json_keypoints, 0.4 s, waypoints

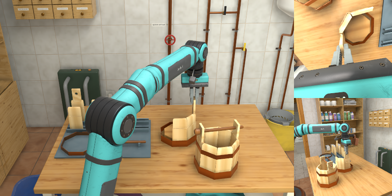R 737 -375 190, -1 -3 -100, -6 100 -3, 8. Camera -487 -275 829, 89 8 -46, 8 -100 -2
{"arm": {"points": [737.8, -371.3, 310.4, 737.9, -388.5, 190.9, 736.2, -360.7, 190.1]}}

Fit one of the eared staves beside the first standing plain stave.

{"arm": {"points": [738.2, -378.4, 301.2, 739.0, -405.5, 181.4, 735.6, -352.7, 181.1]}}
